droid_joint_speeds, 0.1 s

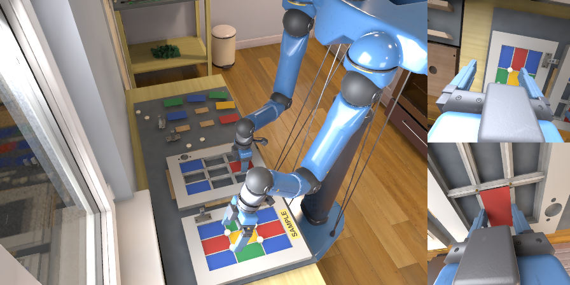R joints -38 0 110 -1 -110 37, 354 -3 42, 0 -2 -100, 2 -100 2, 55. L joints 22 18 118 1 -112 -22, 528 398 218, 37 14 -92, 3 -99 -14, 94. Torso joints 711. Base. Camera 701 870 1152, -17 -67 -72, -96 26 -1

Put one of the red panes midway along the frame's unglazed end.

[0.00, 0.02, -0.02, 0.00, 0.00, 0.00, 0.26, 0.00, 0.00, -0.01, 0.00, 0.00, 0.00, 0.00, 0.000, 0.000, 0.000, 0.00]
